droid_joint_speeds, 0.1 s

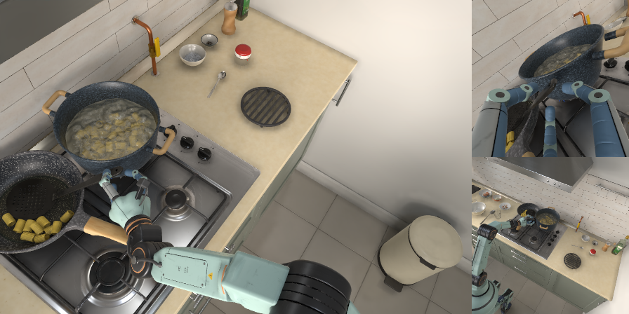R joints -9 23 97 -123 43 -72, 701 -33 1071, 87 -44 -22, -40 -37 -84, 44, tips 0 -30 147, 26 15 147, -26 15 147. Torso joints 189. Camera 280 206 1880, 23 -49 -84, -82 -56 10

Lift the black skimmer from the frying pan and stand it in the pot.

[0.03, 0.14, -0.18, 0.01, -0.04, -0.04, 0.68, 0.000, 0.000, 0.000, 0.000, 0.000, 0.000, 0.000, 0.000, 0.000, 0.000]
